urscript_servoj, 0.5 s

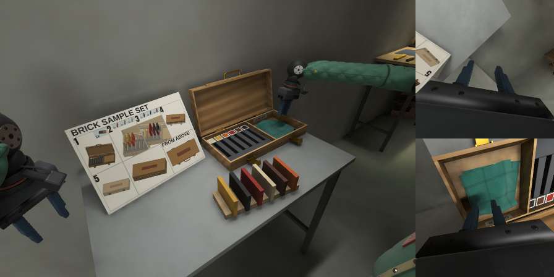R joints 106 70 -99 108 -74 85 -136, 712 -422 95, 3 23 -97, 13 96 23, 28. L joints 89 75 -64 107 97 -114 62, 651 530 214, 0 0 -100, -46 89 0, 48. Torso joints 457. Camera 242 434 577, 65 -52 -56, -65 -76 -5
servoj([1.8514, 1.2293, -1.7267, 1.8784, -1.2863, 1.4755, -2.3670]) # right
rq_move(190) # right
servoj([1.5478, 1.3015, -1.1088, 1.8708, 1.6994, -1.9872, 1.0745]) # left
rq_move(144) # left
set_torso([0.457])

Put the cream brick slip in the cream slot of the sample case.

servoj([1.9551, 1.0683, -1.7326, 1.9013, -1.3390, 1.6605, -2.1785]) # right
servoj([1.5464, 1.3031, -1.1092, 1.8728, 1.6992, -1.9850, 1.0747]) # left
set_torso([0.458])
